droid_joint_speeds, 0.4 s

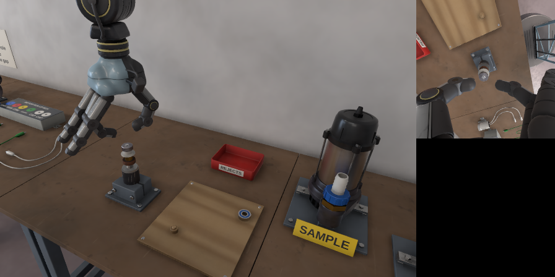R joints -50 44 -82 134 57 55 132, 483 -113 961, -1 0 -100, -93 37 0, 38, tips 0 -32 158, 30 123 159, 0 29 160, -30 123 159. Torso joints 488. Camera 83 -557 1274, 76 42 -50, 50 -87 3

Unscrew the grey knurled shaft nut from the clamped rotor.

[0.04, 0.20, 0.08, 0.01, 0.25, 0.05, 0.48, 0.75, 0.000, 0.000, 0.000, 0.000, 0.000, 0.000, 0.000, 0.000, 0.000, 0.000, 0.000, 0.000, 0.001]
